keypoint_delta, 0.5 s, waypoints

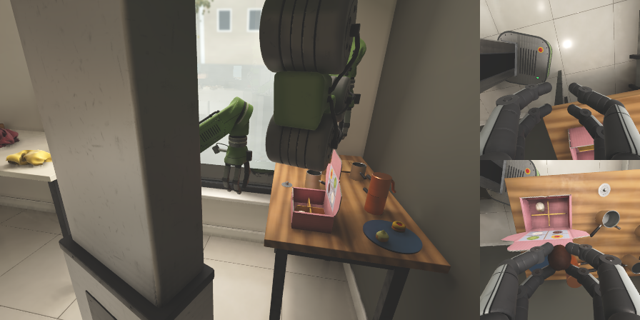R 334 203 809, 1 100 0, 22 0 98, 16, tips 19 -16 146, 18 15 145, -18 15 146, -18 -15 146. L -1 380 746, 0 100 -1, 42 0 91, 23, tips 18 20 146, 18 -20 146, -18 -20 147, -18 20 147. Base. Camera 1308, 1 35 94, 100 -3 0

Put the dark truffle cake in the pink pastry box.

R421610521500500512496500484t500502500i500497499m500495498r500504499 L500500500t500500500i500500500m500500500r500500500 B500500500
